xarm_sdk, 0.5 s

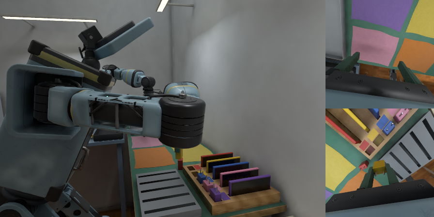R 435 -118 927, 0 1 -100, -54 -84 -1, 33. L 387 373 984, 0 0 -100, 0 -100 0, 110. Base. Camera 242 -774 1176, 20 97 -13, 98 -20 -3
right.set_servo_cartesian([434.6, -117.7, 927.3, -179.6, 0.3, -32.8])
right.set_gripper_position(256)
left.set_servo_cartesian([387.1, 372.8, 983.5, 180.0, 0.0, 0.0])
left.set_gripper_position(850)
base.move(0.0, 0.0, 0.0)

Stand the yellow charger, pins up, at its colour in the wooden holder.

right.set_servo_cartesian([463.8, -143.5, 927.9, -179.8, -0.3, -13.3])
right.set_gripper_position(227)
left.set_servo_cartesian([387.2, 372.9, 983.5, 180.0, 0.0, 0.0])
base.move(-0.1, -0.1, 0.0)
